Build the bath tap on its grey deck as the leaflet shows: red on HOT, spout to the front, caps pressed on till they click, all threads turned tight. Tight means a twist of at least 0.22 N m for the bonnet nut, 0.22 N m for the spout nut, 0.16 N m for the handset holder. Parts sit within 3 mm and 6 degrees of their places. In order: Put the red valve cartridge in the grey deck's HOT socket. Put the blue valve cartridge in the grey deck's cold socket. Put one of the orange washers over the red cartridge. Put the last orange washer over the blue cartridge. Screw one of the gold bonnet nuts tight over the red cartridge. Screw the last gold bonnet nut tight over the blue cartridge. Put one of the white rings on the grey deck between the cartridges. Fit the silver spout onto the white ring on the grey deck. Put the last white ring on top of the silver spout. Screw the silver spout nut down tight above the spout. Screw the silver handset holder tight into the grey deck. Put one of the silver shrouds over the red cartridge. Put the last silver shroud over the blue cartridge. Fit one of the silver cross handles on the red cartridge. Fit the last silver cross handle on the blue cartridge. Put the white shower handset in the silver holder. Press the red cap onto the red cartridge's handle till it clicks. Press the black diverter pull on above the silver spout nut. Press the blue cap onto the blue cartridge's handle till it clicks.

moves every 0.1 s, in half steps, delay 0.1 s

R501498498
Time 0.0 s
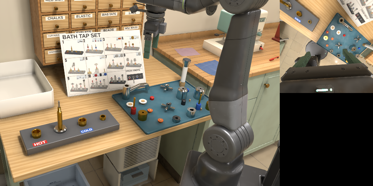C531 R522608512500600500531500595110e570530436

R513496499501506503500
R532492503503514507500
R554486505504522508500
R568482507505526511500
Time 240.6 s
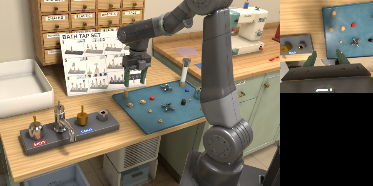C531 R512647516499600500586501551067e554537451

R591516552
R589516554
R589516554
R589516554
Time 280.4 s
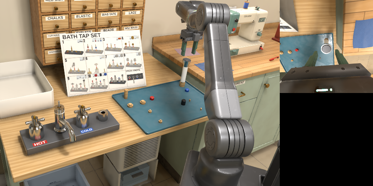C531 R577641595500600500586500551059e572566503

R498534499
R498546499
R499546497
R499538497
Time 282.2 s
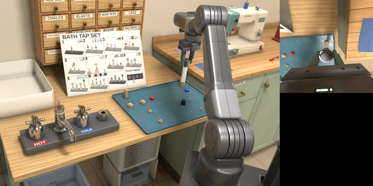C531 R577654595500600500586500551043e572569505

hold
R501498498
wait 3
R501472498
R498448496
R485436480
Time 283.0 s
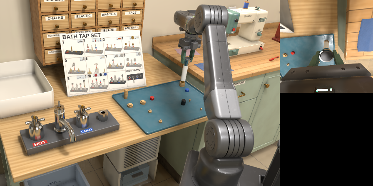C531 R577650595500600500586500551043e572568505

R467442463
R447454442
R433470428
R427482422
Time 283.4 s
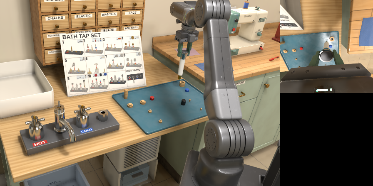C531 R570640588500600500586499551043e569560497

R427486422
R426488423
R427490422
R426490421
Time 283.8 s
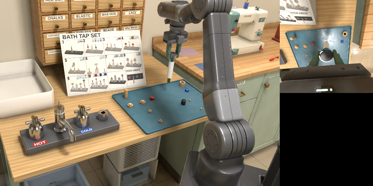C531 R554637571501600500586499551043e564549483

R426490421
R427490422
R427492422
R426492421
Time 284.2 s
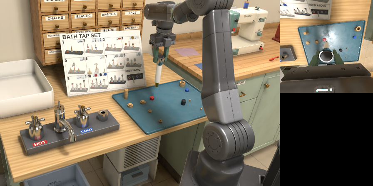C531 R535635552501600500586499551043e559543470

R426490421
R427490422
R427490422
R427490422
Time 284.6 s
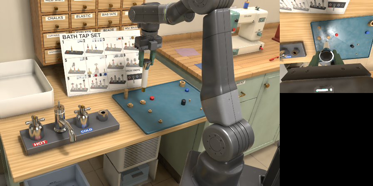C531 R521634537501600500586499551043e556539459

R427492422
R427492422
R426492421
R426492421
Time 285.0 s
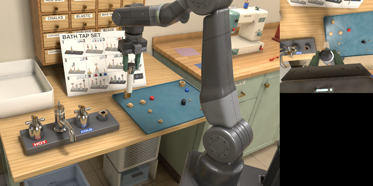C531 R502632518501600500586499551043e553537450

R427492422
R429496423
R431502427
R447510442
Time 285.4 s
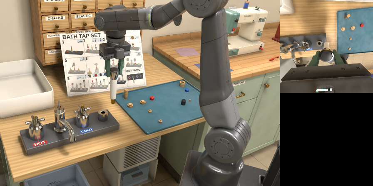C531 R486632501501600500586499551043e549536444

R465512462
R484508482
hold
hold
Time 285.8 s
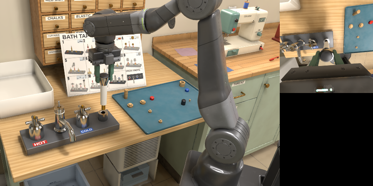C531 R479634494501600500586499551043e545537441

hold
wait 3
R504498501
hold
hold
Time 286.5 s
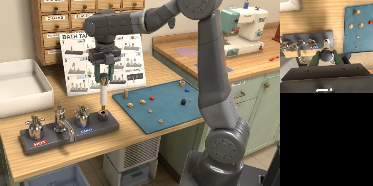C531 R479634494500600500586500551043e545537441

R502498497
hold
R501506498
R501518498
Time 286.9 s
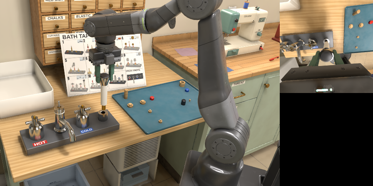C531 R479634494500600500586500551043e545537441

R501530498
R503538499
R503536499
R503526499
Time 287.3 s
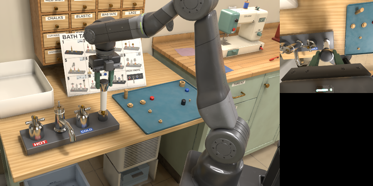C531 R479642494500600500586500551043e543539443

R502514497
hold
R501500498
hold
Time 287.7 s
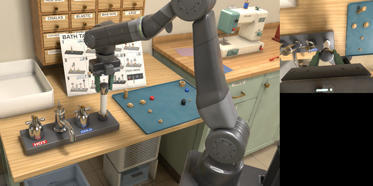C531 R479645494500600500586500551043e542539443

R503500499
R503502499500500500517
hold
R501502498500500500500
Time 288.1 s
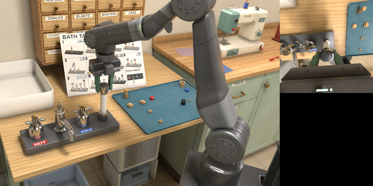C531 R479645494500600500586500551047e541539443

hold
hold
hold
R503470499
R506444502
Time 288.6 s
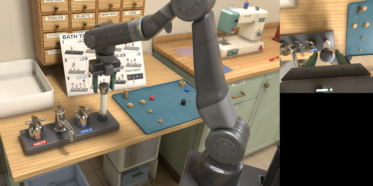C531 R479645494500600500586500551060e541539444

R524436521
R546448546
R562476566
R569504573500500500475
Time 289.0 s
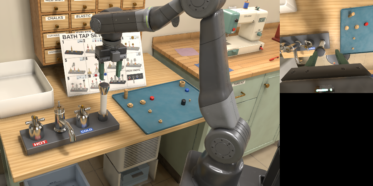C531 R486633501500600500586500551060e548537443

R572520576
R573524574
R570528574
R570530574
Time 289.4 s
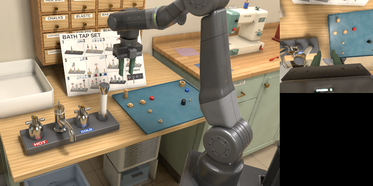C531 R501637518500600500586501551035e551537450

R569532573
R570534572
R568538571
R566542569
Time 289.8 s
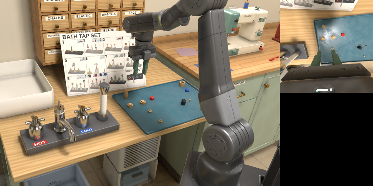C531 R515644532500600499586501551035e552540460

R564550565
R558558561
R548572550
R539580539
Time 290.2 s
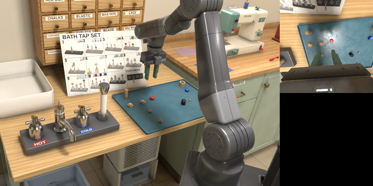C531 R530657549500600499586501551035e553547473

R524570521
R510550507
R501526498
hold
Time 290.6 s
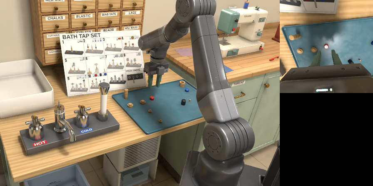C531 R534671553500600500586500551035e552553483

hold
R501498498
R501502498
R501518498
R501536498
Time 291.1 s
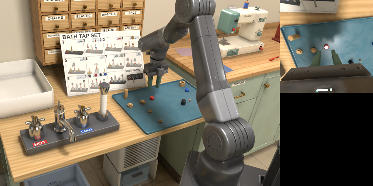C531 R534672553500600500586500551035e551554484

R501550498
R501556498
R501546498
R501530498
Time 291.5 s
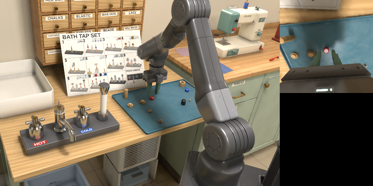C531 R534681553500600500586500551035e549559489

R501514498
hold
hold
R499498497500500500465
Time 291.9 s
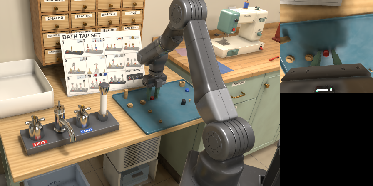C531 R534687554500600500586500551035e548561491

hold
hold
hold
hold
hold
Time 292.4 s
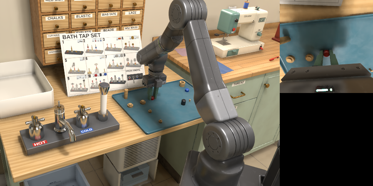C531 R534687553500600500586500551021e548561491

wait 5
R499496497
hold
hold
hold
R502470497
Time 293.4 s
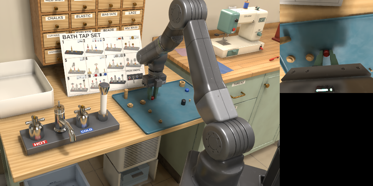C531 R534687553500600500586500551021e548561491

R501438496
R497412493
R491400492
R486394485
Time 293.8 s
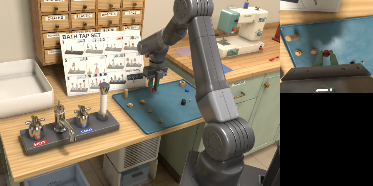C531 R533672553500600500586500551021e550555485

R479394478
R467400470
R457410461
R444424450
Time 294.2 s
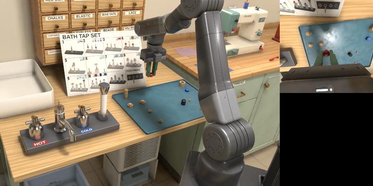C531 R528652549500600500586500551021e553546473

R435436443
R427452436
R422468433
R419482430
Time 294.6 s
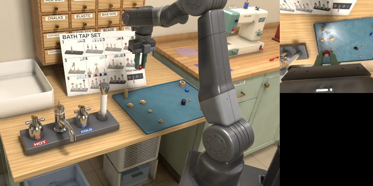C531 R512637535500600500586500551021e552541461

R419488428
R419490428
R417492429
R417492429
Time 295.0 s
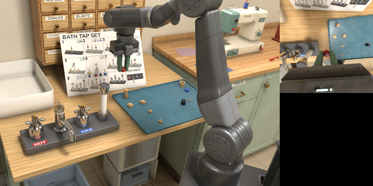C531 R494635520501600500586500551021e547540454

R419492428
R419492428
R417492429
R417490429
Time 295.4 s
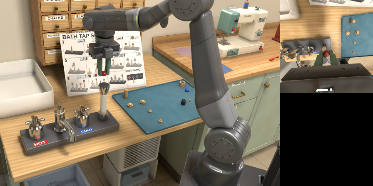C531 R475634504501600500586499551021e541541448

R419490428
R420492429
R419492430
R417492429
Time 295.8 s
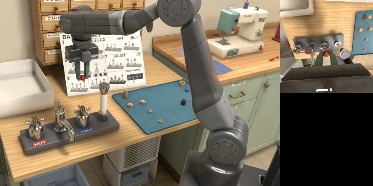C531 R457632489500600500586500551021e532544443

R417494429
R420500429
R420508429
R422522433
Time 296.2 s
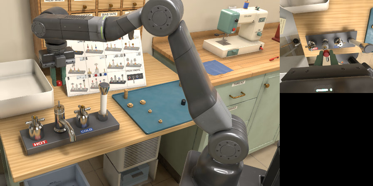C531 R440631475501600500586499551021e522549438

R428540439
R442562451
R457578464
R477572480
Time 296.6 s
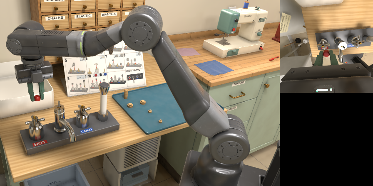C531 R423643461501600500586499551021e509558433

R495554494
R503528499
hold
hold
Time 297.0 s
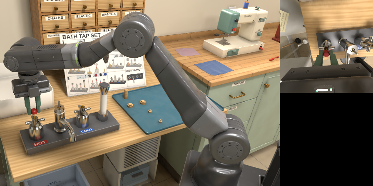C531 R421653459500600500586500551021e504563432

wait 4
R502498501
hold
hold
hold
R503514499
R504528501
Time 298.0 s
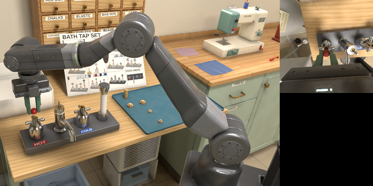C531 R421653459500600500586500551021e504563432

R503526499
R503518499
R503514499
R503512499
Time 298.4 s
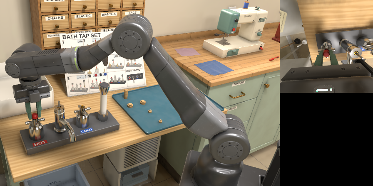C531 R421658459500600500586500551021e503565432

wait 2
R504506498
R504502498
R504498498
R504494498
hold
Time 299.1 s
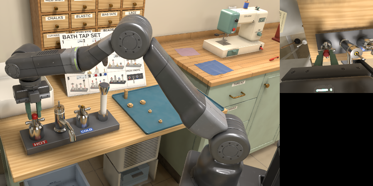C531 R421658459500600500586500551021e503565432

hold
R504494498500500500514
hold
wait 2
R502498501
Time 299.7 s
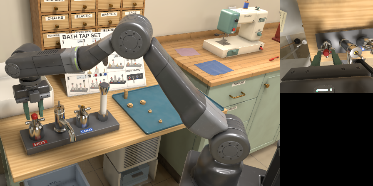C531 R421658459500600500586500551035e503564432

hold
hold
hold
R503470499
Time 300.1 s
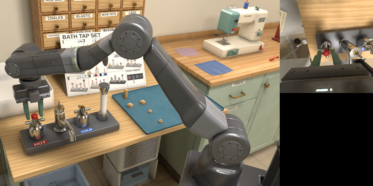C531 R421658459500600500586500551035e503565432

R508440503
R524420511
R542416524
R563428536
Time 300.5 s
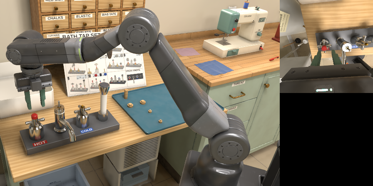C531 R424645461500600500586500551035e507560432

R579446547
R589464551
R592478553
R594488554
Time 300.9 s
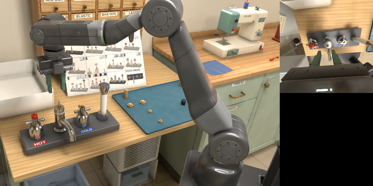C531 R442634471500600500586500551035e521549435

R594494554
R594498554
R594498554
R595498552
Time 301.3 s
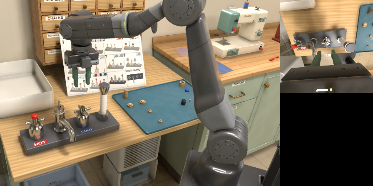C531 R462634483500600500586500551035e535541439

R595496552
R594496554
R594498554
R593498551
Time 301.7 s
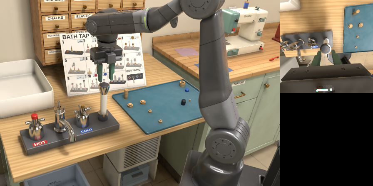C531 R483633495500600500586500551035e547537441

R593498551
R594498554
R594498554
R595498552
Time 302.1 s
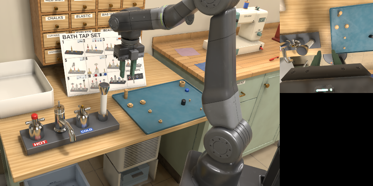C531 R503633507500600500586501551035e556534443

R593498551
R593498551
R592498553
R592496553
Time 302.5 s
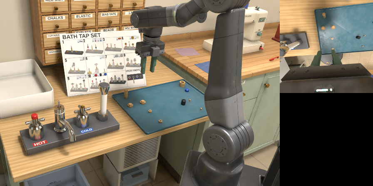C531 R524633519500600500586501551035e563533446

R594498554
R594500554
R592504553
R591512552
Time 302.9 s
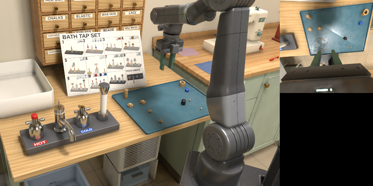C531 R545633531500600500586501551035e567534451

R587526550
R581544545
R571560541
R558578532
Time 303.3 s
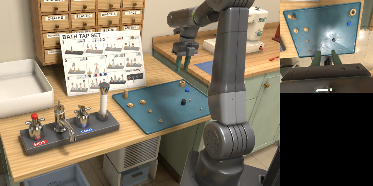C531 R563641542500600499586501551035e571536460

R545590523
R529598515
R516598508
R507580504
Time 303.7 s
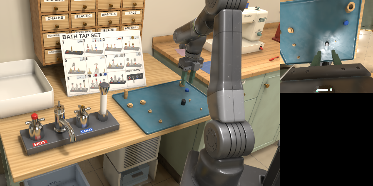C531 R572661547500600499586500551035e571543474

R503556499
R499526497
R499508497
hold
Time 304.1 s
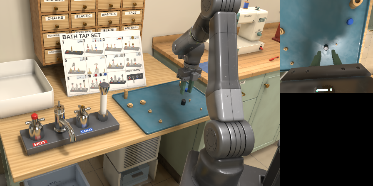C531 R573671548500600500586500551035e570548482

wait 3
R499498497
R498498496
hold
hold
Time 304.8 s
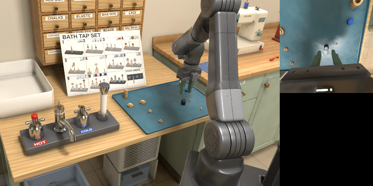C531 R573671548500600500586500551035e570548482

hold
R501516498
R501534498
R499546497
R499548497
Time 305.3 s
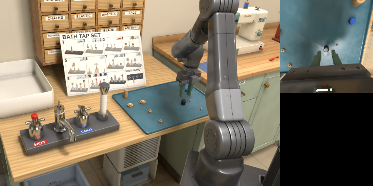C531 R573675548500600500586500551035e570549484

R498540499
R501528498
R501512498
hold
